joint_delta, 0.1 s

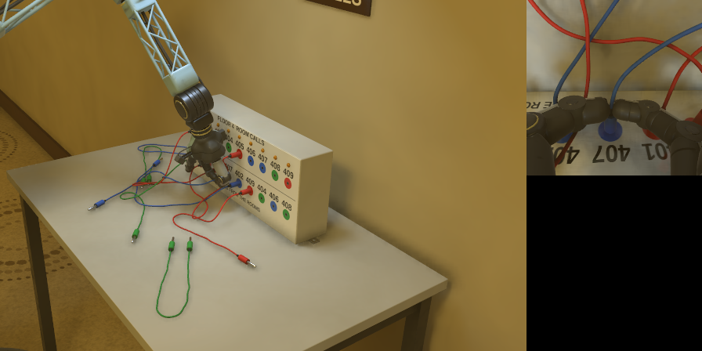R joints -18 56 -31 107 -93 -31 3, 763 -29 66, 29 12 -95, -17 98 7, 1, tips 0 -17 157, 30 113 166, 0 8 160, -30 120 160. Torso joints 663. Base. Camera 137 -1589 888, 40 81 -43, 90 -43 3

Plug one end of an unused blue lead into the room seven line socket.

R497509495478478494530499t500503498i500501500m500493496r500500500 B500500500
